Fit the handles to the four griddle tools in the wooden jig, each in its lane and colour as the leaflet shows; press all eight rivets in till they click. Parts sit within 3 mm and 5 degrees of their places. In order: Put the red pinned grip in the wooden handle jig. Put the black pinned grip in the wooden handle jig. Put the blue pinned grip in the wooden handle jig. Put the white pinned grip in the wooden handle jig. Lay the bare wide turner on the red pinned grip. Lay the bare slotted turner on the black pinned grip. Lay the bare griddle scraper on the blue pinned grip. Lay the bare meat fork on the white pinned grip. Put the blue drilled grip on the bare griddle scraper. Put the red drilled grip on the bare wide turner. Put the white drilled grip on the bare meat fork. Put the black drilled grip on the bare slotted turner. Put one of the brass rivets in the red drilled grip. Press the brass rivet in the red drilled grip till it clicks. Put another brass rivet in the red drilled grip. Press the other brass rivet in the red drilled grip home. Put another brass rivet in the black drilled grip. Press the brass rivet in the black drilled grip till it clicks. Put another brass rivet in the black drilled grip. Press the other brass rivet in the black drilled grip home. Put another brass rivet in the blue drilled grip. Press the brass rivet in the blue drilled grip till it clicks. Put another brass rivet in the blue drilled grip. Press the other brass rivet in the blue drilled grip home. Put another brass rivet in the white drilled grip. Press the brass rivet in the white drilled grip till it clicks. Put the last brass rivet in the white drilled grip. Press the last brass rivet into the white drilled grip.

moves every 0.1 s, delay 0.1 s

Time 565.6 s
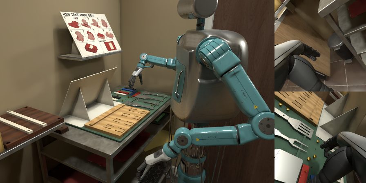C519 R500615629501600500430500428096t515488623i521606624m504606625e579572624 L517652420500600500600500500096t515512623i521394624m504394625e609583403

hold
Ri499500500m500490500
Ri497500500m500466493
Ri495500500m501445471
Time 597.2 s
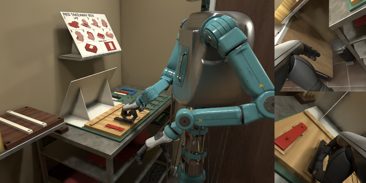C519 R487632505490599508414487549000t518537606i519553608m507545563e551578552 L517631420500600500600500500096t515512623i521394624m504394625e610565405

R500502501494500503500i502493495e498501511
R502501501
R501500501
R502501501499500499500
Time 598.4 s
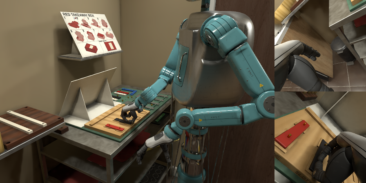C519 R487633505494599509414490550000t518537606i519553608m507545563e548576552 L517632420500600500600500500096t515512623i521394624m504394625e610565405

Rt500498500i500502500
R500500500t500497500i500502500
Rt500494500i499508499m500500502
Rt500494500i499509499m500499506
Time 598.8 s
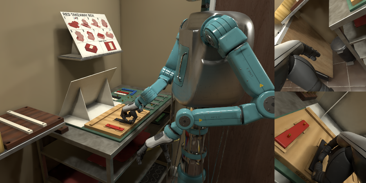C519 R487633505494599509414490550001t517534606i519555608m507545562e548576552 L517631420500600500600500500096t515512623i521394624m504394625e610565405

Rt500497500i499507500m500499508
Rm500499507
Rm499500506
hold
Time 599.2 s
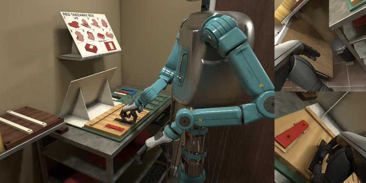C519 R487633505494599509414490550008t517530606i518563608m507544570e548576552 L517631420500600500600500500096t515512623i521394624m504394625e610565405

hold
R500487504m500500501e492498511
R500474510e490499518
R501472524500505500500m500500501e496501523
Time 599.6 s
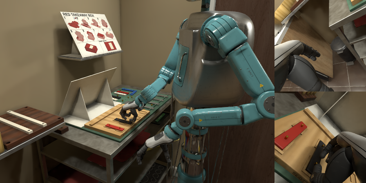C519 R487629506493599509414490550008t517530606i518564608m506543573e546576553 L517632420500600500600500500096t515512623i521394624m504394625e610565405

R502477537500510500500
R502487548500514500500
R502496554500517500500
R502500555500519500500
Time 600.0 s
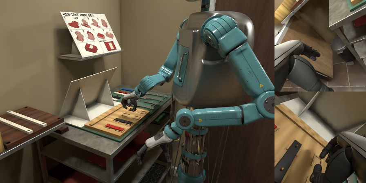C519 R488621520494599509421490560008t517530606i518564608m506543574e547577564 L517631420500600500600500500096t515512623i521394624m504394625e610565405

R503500555500519500500e509500528
R503500556499518501500e510498530
R502500556498518502500e513498530
R502501556498518502500e513497527
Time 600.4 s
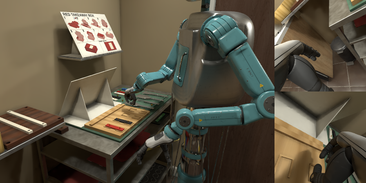C519 R489621547496600508443491582008t517530606i518564608m506543574e552577577 L517631420500600500600500500096t515512623i521394624m504394625e610565405

R503500556498518502500e512496526
R503500555499518501500e511495524
R503500555500518501500
R502500555500518500500
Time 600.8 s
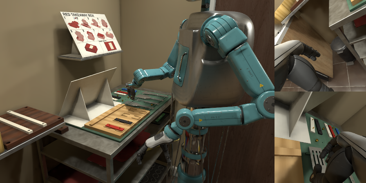C519 R490621568495600506464492593008t517530606i518564608m506543574e557576589 L517631420500600500600500500096t515512623i521394624m504394625e610565405

R502500555500518499500
R502500555501518499500
R503500556501518498500e499492516
R502500556501518498500e496491516
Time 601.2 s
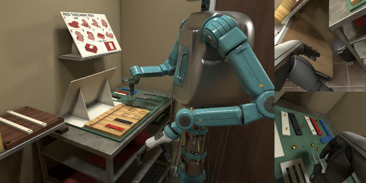C519 R491621595498600507494493600008t517530606i518564608m506543574e560573596 L517631420500600500600500500096t515512623i521394624m504394625e610565405

R502500555501518499500e494491513
R502503555501518499500e494491510
R502507554500517500500e492492509
R503516551500513500500e492493507
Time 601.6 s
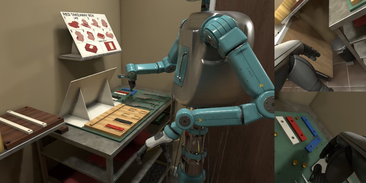C519 R492622619503600508520492598008t517530606i518564608m506543574e558569601 L517631420500600500600500500096t515512623i521394624m504394625e610565405

R502523546501509501500e492494504
R502524536501506501500
R501519525500503501500
R501511512500501500500
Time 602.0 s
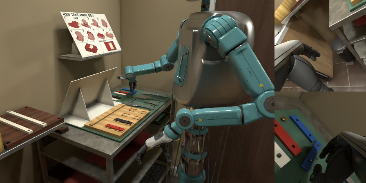C519 R493632637503600507533492594008t517530606i518564608m506543574e554567603 L517631420500600500600500500096t515512623i521394624m504394625e610565405

hold
hold
R500500500
R499501500
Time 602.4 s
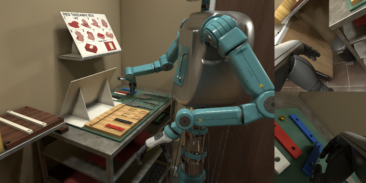C519 R493633639503600507534492594008t517530606i518564608m506543574e552566603 L517631420500600500600500500096t515512623i521394624m504394625e610565405

R497507501501500501500
R495513501
R496513501
R498509500
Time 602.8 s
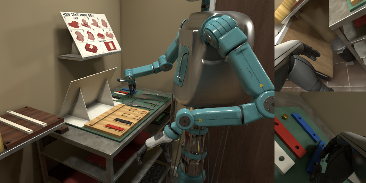C519 R491637639503600508534492594008t517530606i518564608m506543574e551567602 L517631420500600500600500500096t515512623i521394624m504394625e610565405

hold
hold
Rt500502501i500497500
R500501500t500504501i500495500
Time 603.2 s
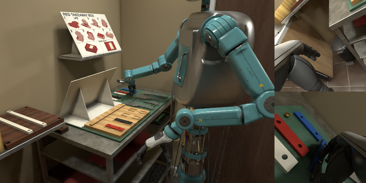C519 R491638639502600508534492594008t517531606i518564608m506543574e549567600 L517631420500600500600500500096t515512623i521394624m504394625e610565405

hold
Rt500503500i501494499
Rt500502500i501494499
Ri501495500
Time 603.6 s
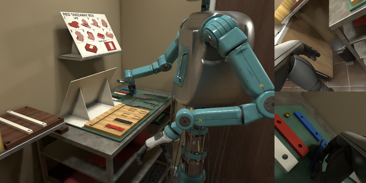C519 R491638639502600508534492594001t517535606i518558608m506543574e549567600 L517632420500600500600500500096t515512623i521394624m504394625e610565405

Rt500502500i500495500
Ri499500500
Rt500503501i500501500
R500501500t500499500i500499499
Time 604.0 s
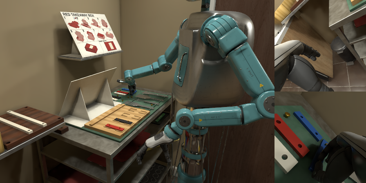C519 R491638639502600508534492594000t517537606i519554608m506543574e549567600 L517631420500600500600500500096t515512623i521394624m504394625e610565405

Rt501501499i501495498m500500499
Rt501503497i501492496m500500497
Rt501506497i502492496
Rm500500497
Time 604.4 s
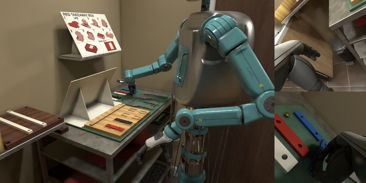C519 R491639639502600508534492594000t518537605i519553607m506543572e549567600 L517631420500600500600500500096t515512623i521394624m504394625e610565405

Rm500500497
Rt500506497m500500497
Ri500493496m500500497
R500500500m500500497
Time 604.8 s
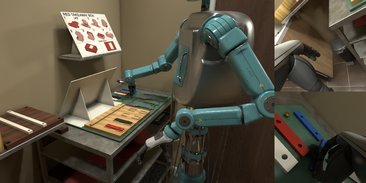C519 R491639639502600508534492594000t518537605i521553607m506544569e549567600 L517631420500600500600500500096t515512623i521394624m504394625e610565405

R500496500
R500490499t501507497m500500497
R500481496
R501474490
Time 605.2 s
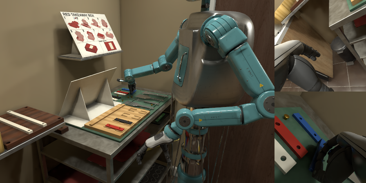C519 R491637639502600508534492594000t518537605i521553608m506544566e550567601 L517631420500600500600500500096t515512623i521394624m504394625e610565405

R501468483500499500500m500501498
R502467475500496500500
R502478466499491499500
R502490458499485499500e514504501
